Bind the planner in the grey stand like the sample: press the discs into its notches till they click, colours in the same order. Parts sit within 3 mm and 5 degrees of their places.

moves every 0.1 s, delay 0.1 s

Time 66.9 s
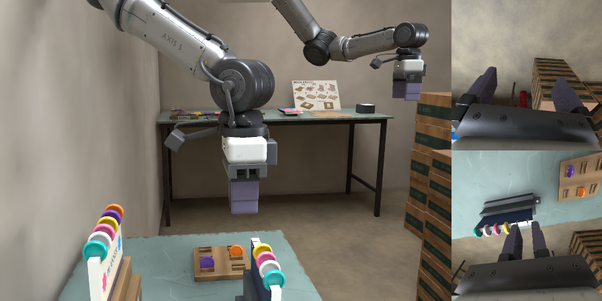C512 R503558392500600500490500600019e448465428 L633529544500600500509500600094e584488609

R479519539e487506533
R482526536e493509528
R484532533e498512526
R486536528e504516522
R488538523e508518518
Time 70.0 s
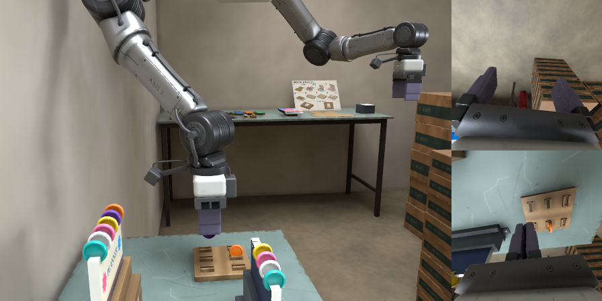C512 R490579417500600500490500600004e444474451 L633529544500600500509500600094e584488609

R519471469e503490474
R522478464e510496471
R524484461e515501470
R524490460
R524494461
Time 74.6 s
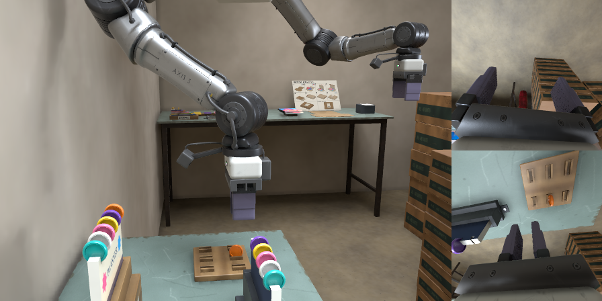C512 R505572418500600500490500600019e447476447 L633529544500600500509500600094e584488609

R495532531
R497524523
R498513512
hold
hold
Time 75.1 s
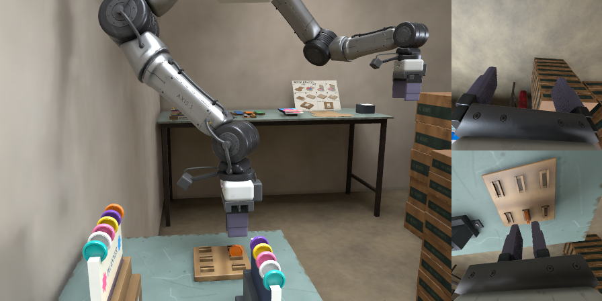C512 R503585430500600500490500600019e450483458 L633529544500600500509500600094e584488609

hold
R500517500
R500532500
R501526501
R500512500
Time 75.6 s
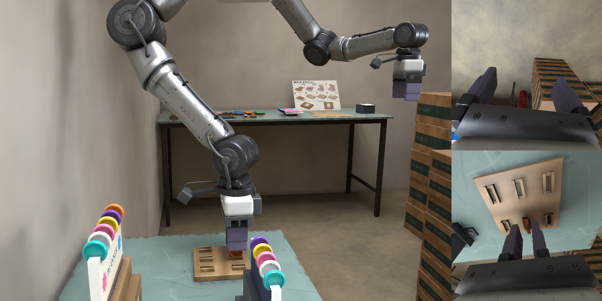C512 R503594430500600500490500600019e454486457 L633529544500600500509500600094e584488609

R499504500
hold
hold
R500500500500500500481
hold
hold
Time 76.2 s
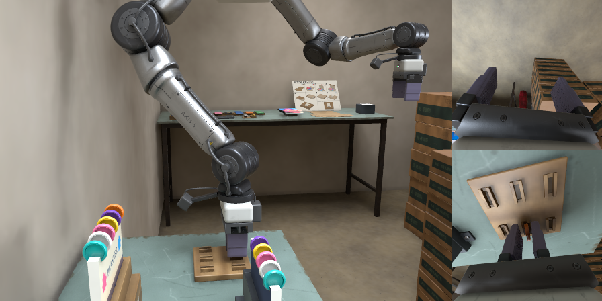C512 R503596430500600500490500600019e455488457 L633529544500600500509500600094e584488609

hold
hold
hold
R500498500
R500490500
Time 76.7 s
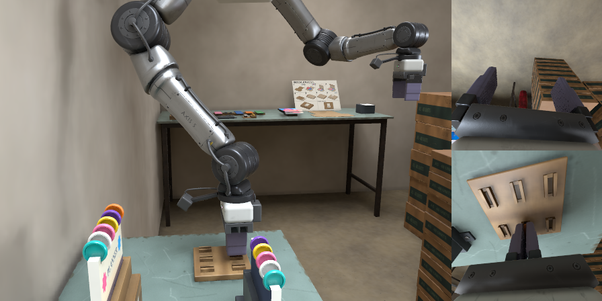C512 R503596430500600500490500600004e456488457 L633529544500600500509500600094e584488609

R500480498
R501470489
R503463479e486483487
R505462470e490483480
R506465464e494484473
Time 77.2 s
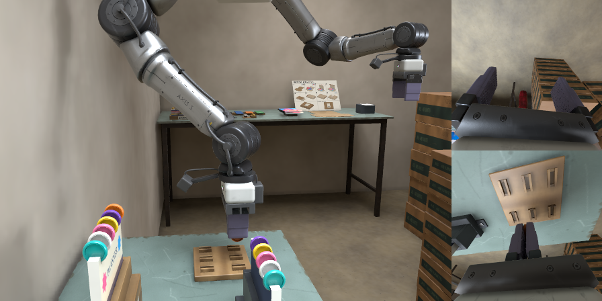C512 R503583426500600500490500600004e450482454 L633529544500600500509500600094e584488609

R507469458e499485469
R507472456e502486468
R507476455e505488468
R507480455e508490469
R506486460e510493474
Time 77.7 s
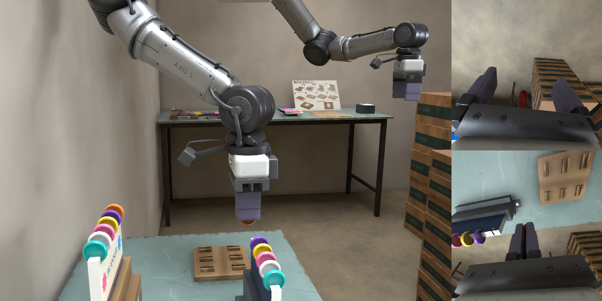C512 R507566403500600500490500600004e449474438 L633529544500600500509500600094e584488609

R505492469e510496481
R503496484e506499490
R501499495
hold
hold
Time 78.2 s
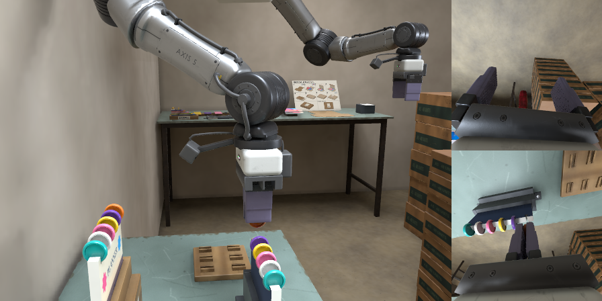C512 R509562390500600500490500600004e453472429 L633529544500600500509500600094e584488609

R500509500
R500517501
R500517501
R500513500
R500511499
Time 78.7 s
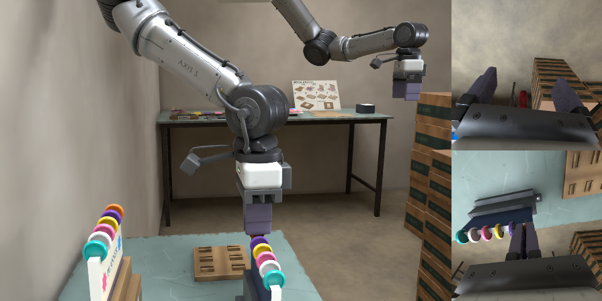C512 R509567390500600500490500600004e455474430 L633529544500600500509500600094e584488609

R500511500
R499508500
R500507500
R500502500
R500497500
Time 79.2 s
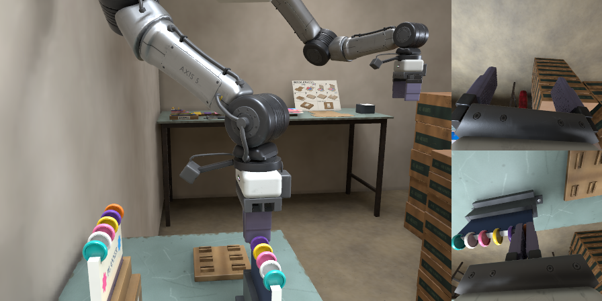C512 R509570390500600500490500600004e456476430 L633529544500600500509500600094e584488609

R500496500
hold
hold
hold
R500501500
R500503500500499500510
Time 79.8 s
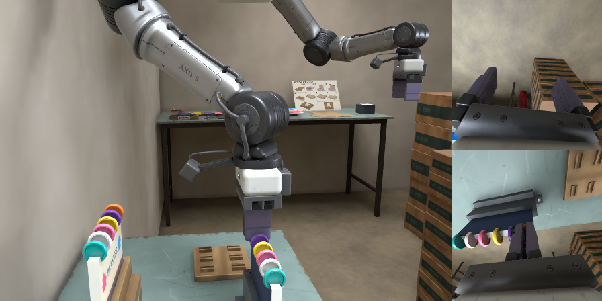C512 R509569390500600500490500600004e456475430 L633529544500600500509500600094e584488609

R500503500
hold
hold
hold
hold
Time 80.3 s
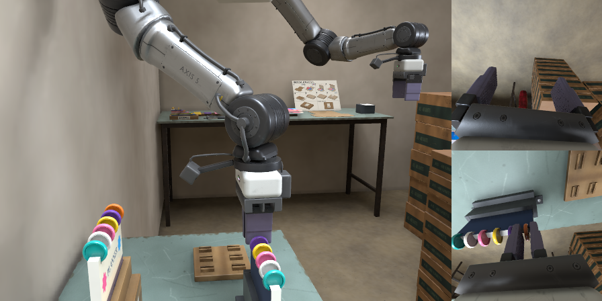C512 R509570390500600500490500599014e456475429 L633529544500600500509500600094e584488609

R500499500
R500493500
R500486500
R500481500
R500476500500500500540
R500467500500501500540
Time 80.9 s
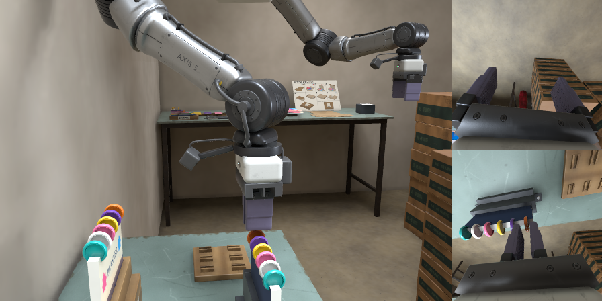C512 R509564390500600500489500599014e454472429 L633529544500600500509500600094e584488609

R500460500500500500540e486486505
R500464500500500500540e488496513
R500473501500500500540e492502514
R500485500500500500540e496502508
R500495499500500500540e499501503
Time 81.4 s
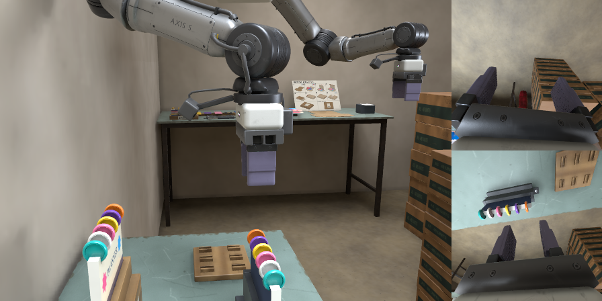C512 R509545390500600500490500599048e447467432 L633529544500600500509500600094e584488609

R500500500500500500540
R500501500500500500533
hold
R500500500
hold
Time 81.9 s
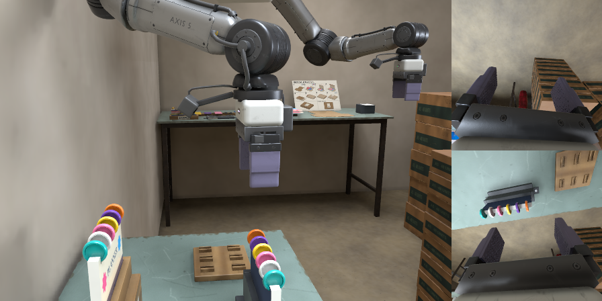C512 R509545390500600500490500599092e447468433 L633529544500600500509500600094e584488609

hold
R500509500500500500460
R500519500500500500460
R500529501500500500460
R500534501
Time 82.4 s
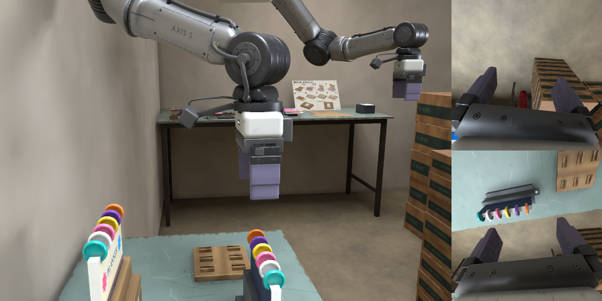C512 R509549390500600500490500599094e448469433 L633529544500600500509500600094e584488609

R500531501500500500460
R500524500500500500460
R500513500500500500460
R500504500500500500460
R499500500500500500464
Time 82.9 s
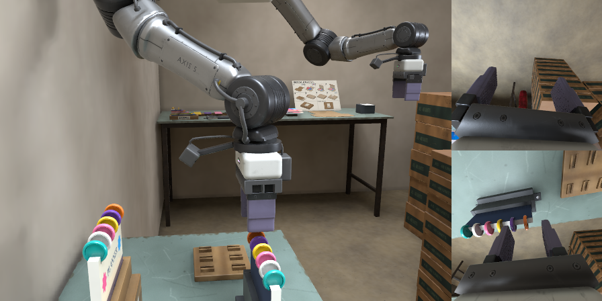C512 R509563390500600500490500599045e454476434 L633529544500600500509500600094e584488609

hold
hold
hold
hold
R501507499
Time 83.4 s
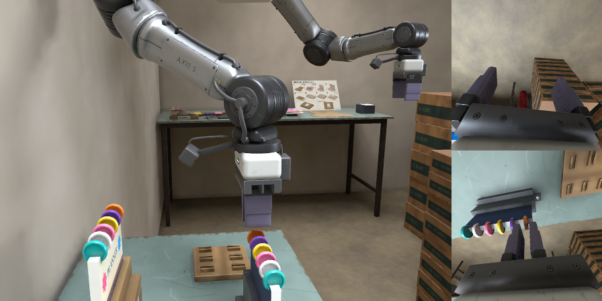C512 R509563390500600500490500599013e454476434 L633529544500600500509500600094e584488609

R501514499
R501515500
R500512500
R500507500
hold
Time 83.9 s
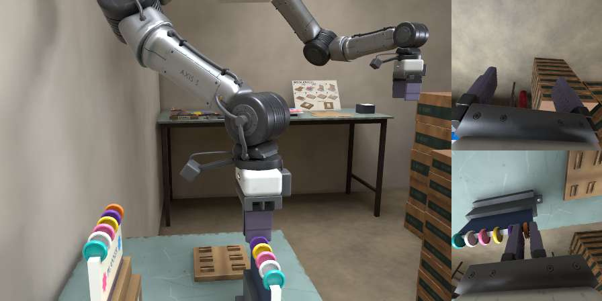C512 R509569390500600500490500599013e456479434 L633529544500600500509500600094e584488609

hold
R500499500500500500487
hold
hold
hold
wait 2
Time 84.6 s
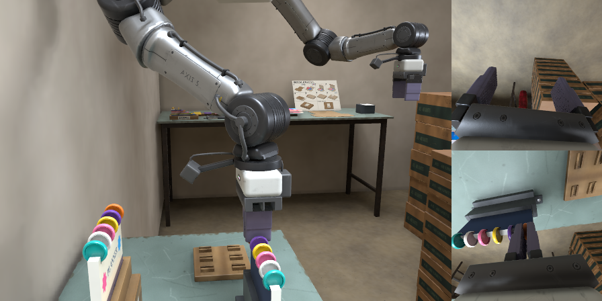C512 R509569390500600500490500599005e457479434 L633529544500600500509500600094e584488609

hold
R500498500
R500496501
R500496500
hold
hold
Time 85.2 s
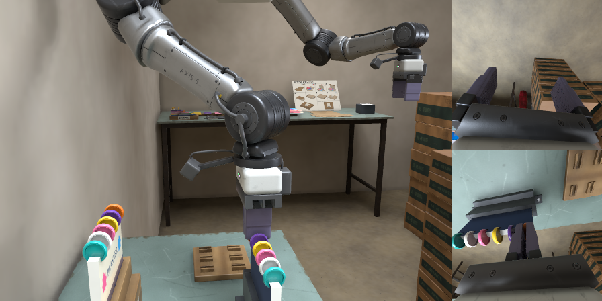C512 R509568390500600500490500599004e456479434 L633529544500600500509500600094e584488609

hold
R500503500
R500505500500500500510
hold
R499501500
hold
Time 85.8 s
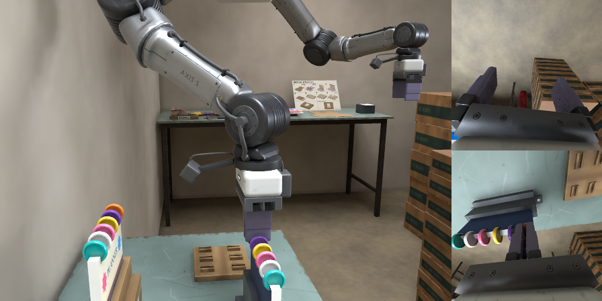C512 R509569390500600500490500599004e457479434 L633529544500600500509500600094e584488609

hold
hold
R500499500
R500493500
R500487500
R500481498e493493500
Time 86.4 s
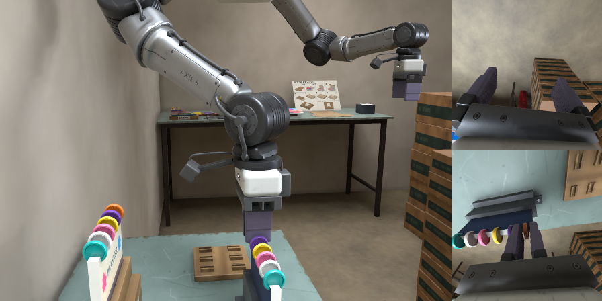C512 R509568390500600500490500599014e456478434 L633529544500600500509500600094e584488609

R501481495
R501491487
R501502481
R502505487
R501502496
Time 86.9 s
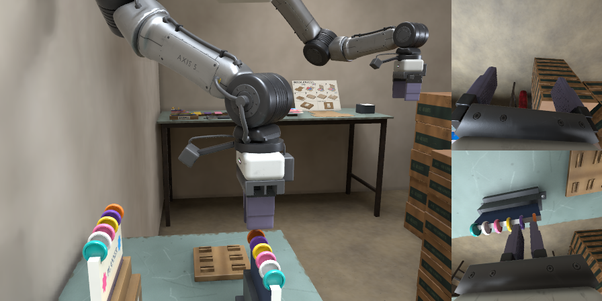C512 R510563385500600500490500599014e456476431 L633529544500600500509500600094e584488609

hold
hold
R500508500
R500515500
R500515500
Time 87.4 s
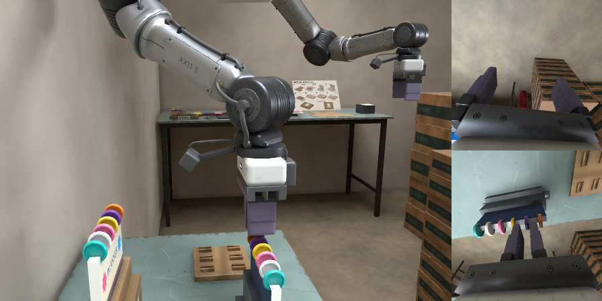C512 R510564384500600500490500599014e457477431 L633529544500600500509500600094e584488609

R500511500
R500506500
R500502501
hold
hold
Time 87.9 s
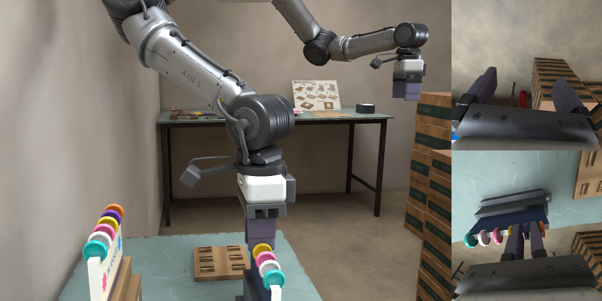C512 R510569384500600500490500599014e459479431 L633529544500600500509500600094e584488609

R500500500500500500486
hold
hold
hold
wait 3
R500498500
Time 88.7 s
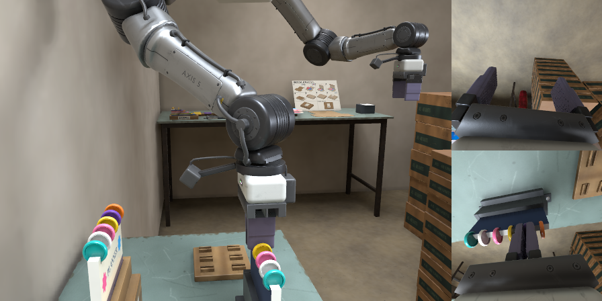C512 R510569384500600500490500599004e459479431 L633529544500600500509500600094e584488609

R499496501
R499496500
R500498500
hold
hold
R500502500
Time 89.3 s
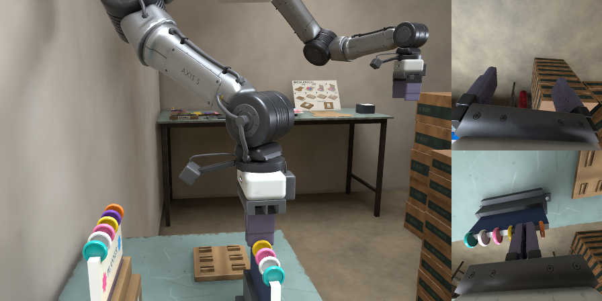C512 R510568384500600500490500599004e459479431 L633529544500600500509500600094e584488609

R500505500500500500510
hold
hold
hold
hold
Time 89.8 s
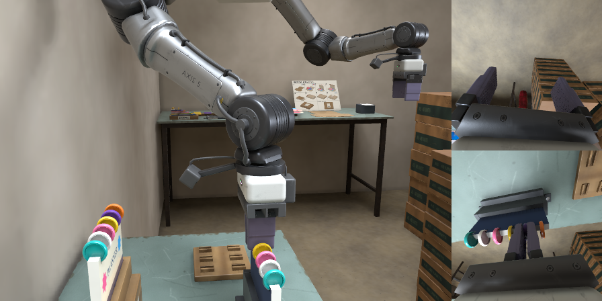C512 R510570384500600500490500599007e459479431 L633529544500600500509500600094e584488609

hold
R500499500
R500494500
R500487500
R500481498
R500480494
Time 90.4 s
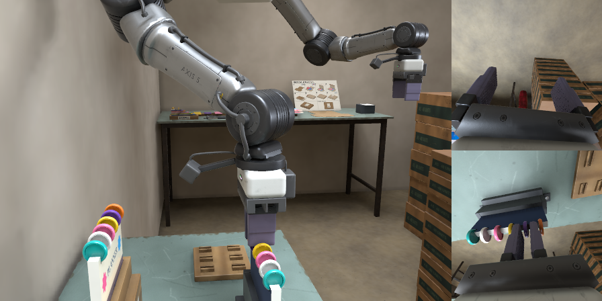C512 R510567384500600500490500599014e458478431 L633529544500600500509500600094e584488609

R501491486
R502502481
R502504487
R500502496
hold
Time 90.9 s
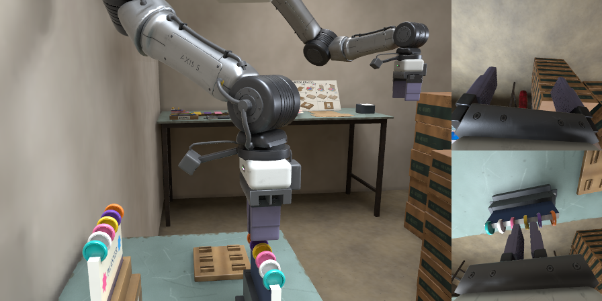C512 R510563378500600500490500599014e459476427 L633529544500600500509500600094e584488609

hold
R501507499
R501515499
R501515500
R500511500
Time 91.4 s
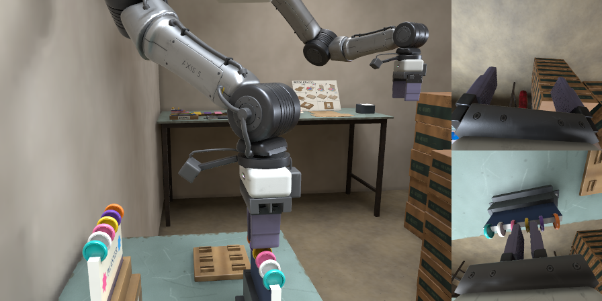C512 R510565377500600500490500599014e461478427 L633529544500600500509500600094e584488609

R500506500
R500502501
hold
R500500501500500500486
R500500500
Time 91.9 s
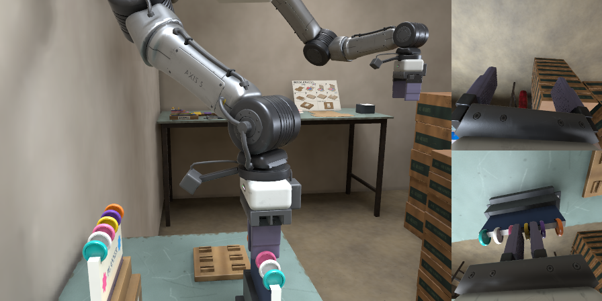C512 R511569378500600500490500599014e462479427 L633529544500600500509500600094e584488609

hold
hold
R500500500
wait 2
R500498500
R500495501
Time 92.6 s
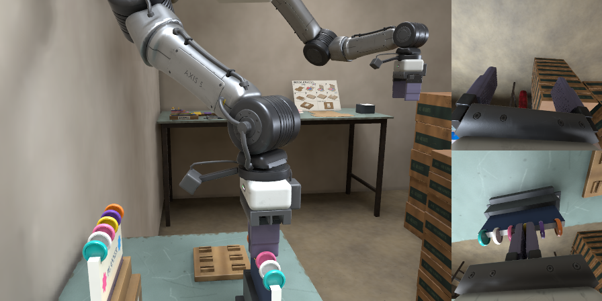C512 R511569378500600500490500599004e462479427 L633529544500600500509500600094e584488609

hold
hold
hold
R500503500
R500505500500500500510
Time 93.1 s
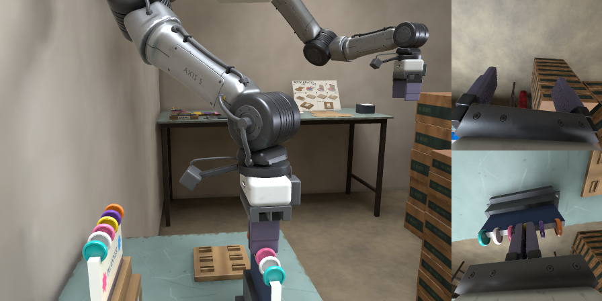C512 R511569378500600500490500599004e462478427 L633529544500600500509500600094e584488609

R500504500
hold
hold
hold
hold
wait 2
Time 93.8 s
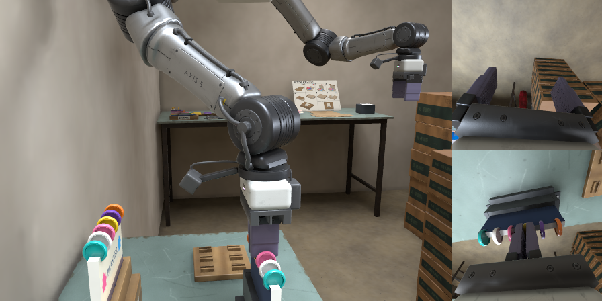C512 R511570378500600500490500599009e462479427 L633529544500600500509500600094e584488609

hold
hold
R500498500
R500493500
R500487500e494496501
R500481498e493493500
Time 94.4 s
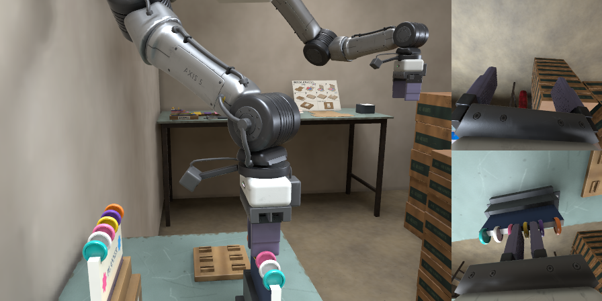C512 R511569378500600500490500599014e462479427 L633529544500600500509500600094e584488609

R501480495e494491497
R501491486
R501502481
R501504487
R500502496
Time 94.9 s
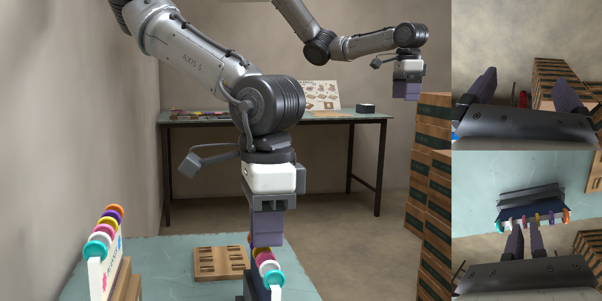C512 R511563372500600500490500599014e462476424 L633529544500600500509500600094e584488609

hold
hold
R501508499
R501515499
R501515500
